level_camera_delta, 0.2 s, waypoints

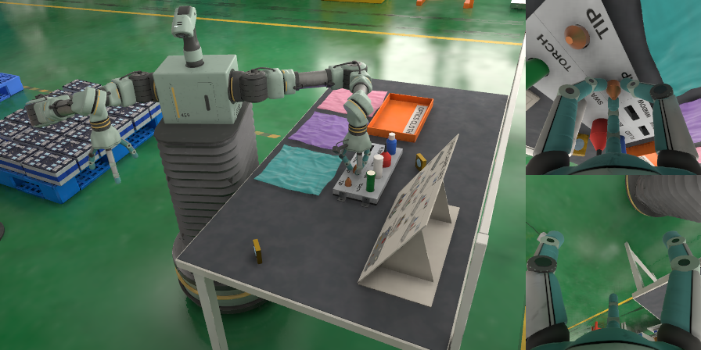R -562 824 1265, 0 100 0, 99 0 -17, 142, tips 0 -82 147, 71 41 147, -71 41 147. L 241 945 1328, 0 100 2, -89 -1 47, 23, tips 0 20 146, 16 -10 146, -17 -10 147. Base. Camera 990, -5 58 81, 100 9 0

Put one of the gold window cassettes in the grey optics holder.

R500500500500500500500 L500499500499500500510t500505500i505497500m494497500 B500500500
